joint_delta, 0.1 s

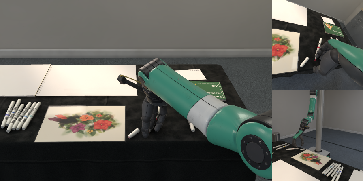R joints -29 28 62 -21 -72 63, 693 291 774, -11 17 -98, 86 -47 -18, 39, tips 21 28 153, 31 86 155, 6 88 155. Camera -99 350 1388, 86 -1 -51, -1 -100 0

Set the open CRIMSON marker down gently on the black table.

R501501498502498498506t500500500i500513501m501500500
